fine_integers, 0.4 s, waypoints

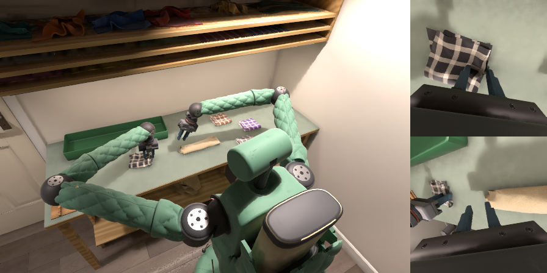R 681 61 101, 0 46 -89, -1 -89 -46, 29. L 689 273 24, 1 8 -100, -16 -98 -8, 37. Base. Camera -263 420 1045, 64 -36 -68, -45 -89 4
68087,6060,10110,-26586,169,-23,2891,68922,27316,2437,-30527,2465,-74,3674,0,0,0

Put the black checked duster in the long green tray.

68089,6019,10111,-26581,166,-27,2891,68902,27240,1319,-30560,2437,-60,3674,-2,13,2
